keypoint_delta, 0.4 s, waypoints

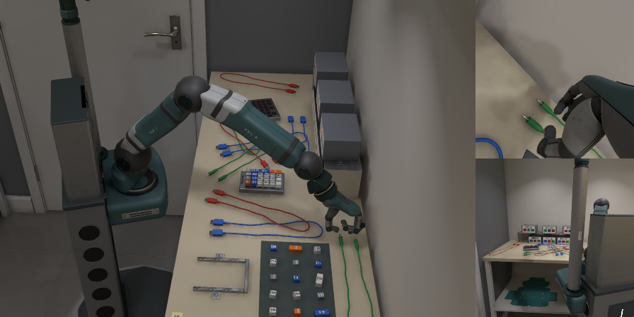R 294 1147 1180, -3 98 -20, 99 0 -15, 13, tips 17 27 106, 17 65 108, 6 43 74. Base. Camera 1184, 0 60 80, 100 0 0

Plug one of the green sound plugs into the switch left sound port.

R500524531507498486498498492t500501500i500501500m499500500
